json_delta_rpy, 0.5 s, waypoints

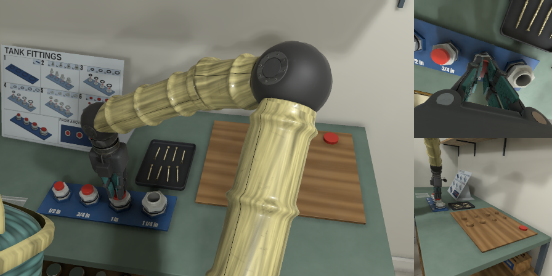R 598 79 76, 0 0 -100, -1 -100 0, 13. Base. Camera -40 -262 869, 73 11 -67, 14 -99 -1

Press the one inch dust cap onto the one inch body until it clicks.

{"arm": {"position": {"x": 1.0, "y": -5.3, "z": 9.8}, "rotation": {"roll": 0.1, "pitch": 0.0, "yaw": 0.0}, "grip": 0.47}}
